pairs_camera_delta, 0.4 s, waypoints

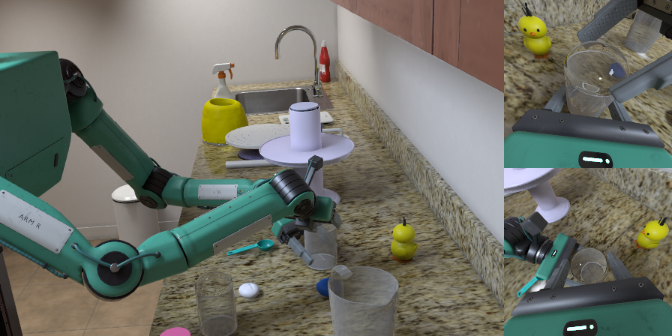R 154 119 1336, 37 34 86, 90 8 -42, 74. L 162 198 1366, 58 65 -49, -78 27 -57, 74. Base. Camera 687, -8 -94 -34

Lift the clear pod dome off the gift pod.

R: position x=+0 y=-2 z=-1 rotation rx=+0.0 ry=-0.3 rz=-0.5 grip=-10 | L: rotation rx=-0.3 ry=+0.0 rz=+0.0 grip=-10 | base forward=+0 left=+1 turn_left=+0.0
